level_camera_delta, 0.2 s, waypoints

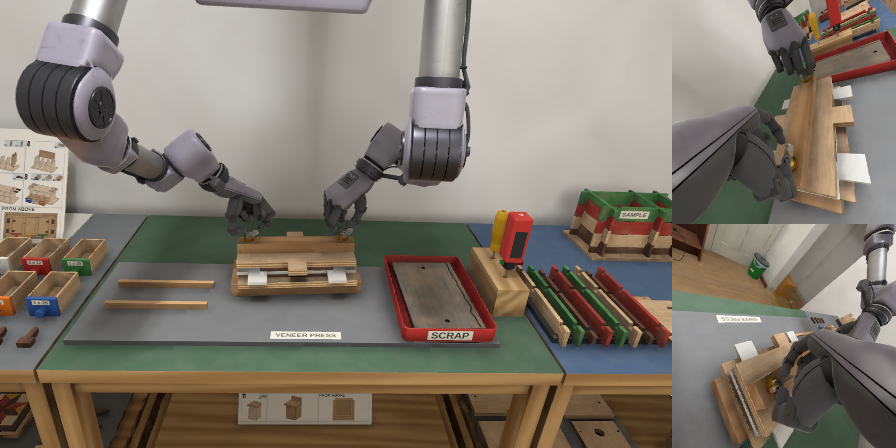R 38 482 958, -8 99 12, -81 0 -58, 5, tips 15 31 107, 22 59 108, 5 43 73, -11 40 66, -27 38 59. L -169 484 931, 5 100 -7, -76 0 -65, 14, tips 16 -31 108, 23 -75 110, 5 -44 74, -11 -40 66, -27 -38 60. Base. Camera 1467, 2 44 90, 100 -5 0

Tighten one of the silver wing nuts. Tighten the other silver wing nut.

R501502501499505500498t501500500i500501500m500501500r500500499l500500499 L499502500501504501501t500505500i499507500m500500500r500500499l500500500 B500500500
